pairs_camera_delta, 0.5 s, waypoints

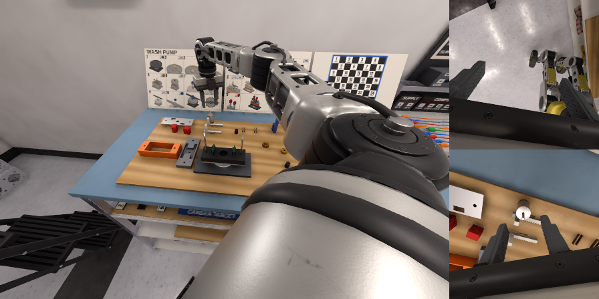R -66 -207 672, 0 71 70, 91 -29 29, 48. L -423 226 -67, 0 71 70, 63 -55 55, 110. Base. Head -51 45. Camera 441, 0 -71 -70

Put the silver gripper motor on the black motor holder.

R: position x=-1 y=+46 z=+44 rotation rx=+0.2 ry=+0.0 rz=+0.0 | L: position x=+0 y=+0 z=+0
